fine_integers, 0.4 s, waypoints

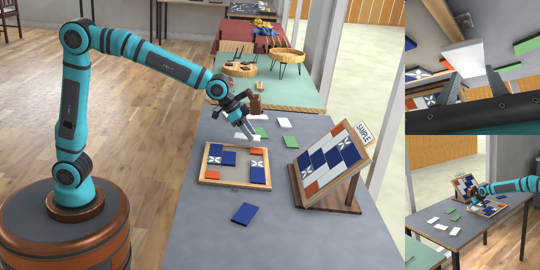R 813 -78 67, 63 -8 -77, 13 99 0, 48. Camera 684 -1448 710, -4 90 -44, 100 7 6
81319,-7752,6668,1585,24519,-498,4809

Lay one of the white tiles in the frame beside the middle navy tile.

77392,-11884,4978,348,24649,-132,3907
